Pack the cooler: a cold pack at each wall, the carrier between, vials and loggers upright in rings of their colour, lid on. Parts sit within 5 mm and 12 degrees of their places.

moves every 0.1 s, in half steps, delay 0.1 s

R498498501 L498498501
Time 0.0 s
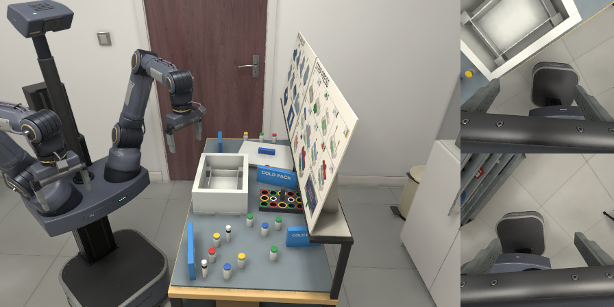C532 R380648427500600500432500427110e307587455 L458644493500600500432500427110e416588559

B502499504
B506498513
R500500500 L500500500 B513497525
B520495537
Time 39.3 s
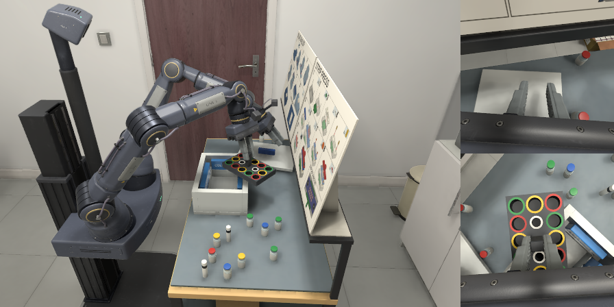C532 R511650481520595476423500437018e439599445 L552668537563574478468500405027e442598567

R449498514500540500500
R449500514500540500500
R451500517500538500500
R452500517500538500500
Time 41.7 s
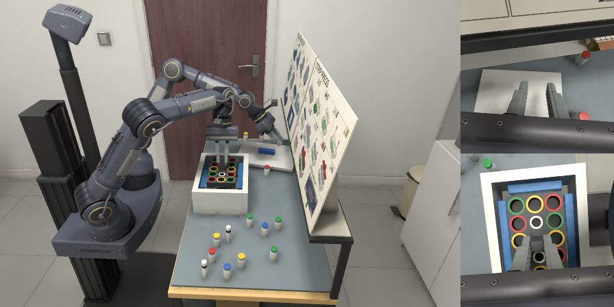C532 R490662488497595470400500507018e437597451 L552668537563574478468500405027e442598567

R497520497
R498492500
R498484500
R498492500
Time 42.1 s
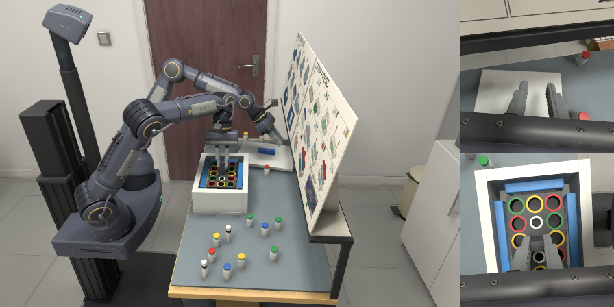C532 R490663488497595470400500507018e437597450 L552668537563574478468500405027e442598567

R498510500
R498526500
R499534498
R496534499
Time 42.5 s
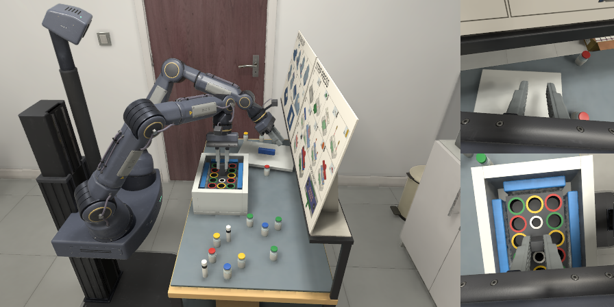C532 R490668488497595470400500507018e438598451 L552668537563574478468500405027e442598567

R496532499
R498532500
R499532498
R499530498e513510497
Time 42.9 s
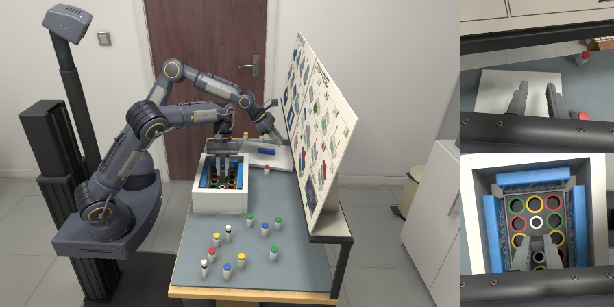C532 R490676488497595470400499507018e439599451 L552668537563574478468500405027e442598567

R498516500
hold
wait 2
R499500498500500500510 L498498500500500498509
R499500498500500500506
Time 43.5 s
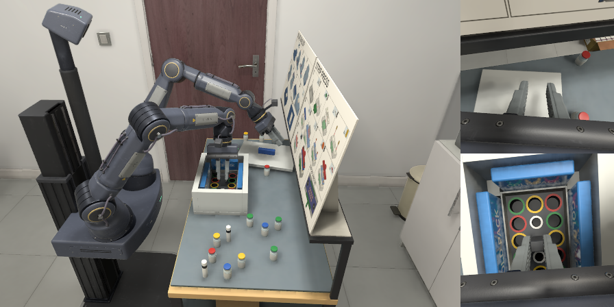C532 R490678488497595470400500507018e440600451 L552668537563574478468500405027e442598567

hold
hold
R496498499
hold
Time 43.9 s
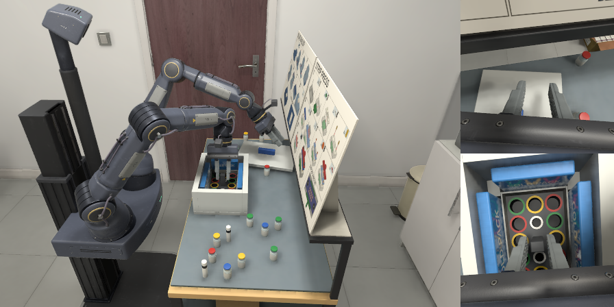C532 R490678488497595470400500507024e440600451 L552668537564574478468500405036e442598567

R498494500 L497498495
R498474500502498500500 L497498487
R499448498502494499500 L498498475
R502428484504486499500 L500498459
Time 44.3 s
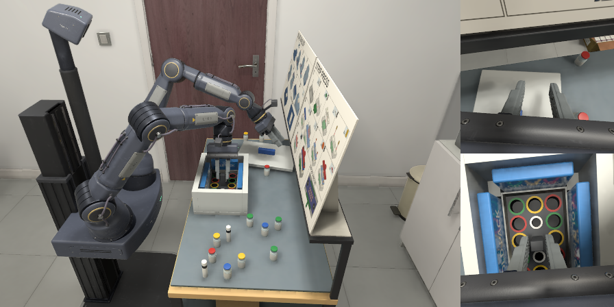C532 R490674488498595470400499506024e438598450 L552668535564574478468500405036e442598565

R505426462506478500500 L501498445
R513436433508472500500 L503502437
R515452413510468502500 L506504434
R517470399510466502500 L510508435
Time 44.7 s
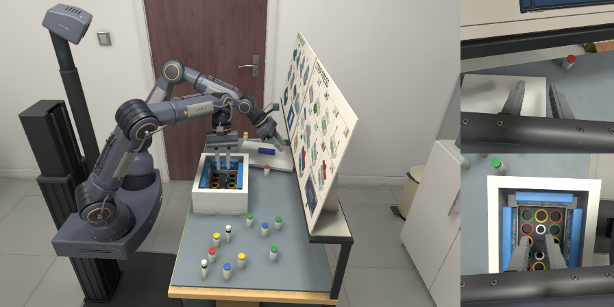C532 R492661481502597474400500491024e433594443 L552669525564574478468500405036e444598560

R518484395510466502500 L514514435
R517498397510466502500e473500434 L519520439e532522461
R518512395509466504500 L522524444e534526461
R515526399507466504500 L523524450e532528463
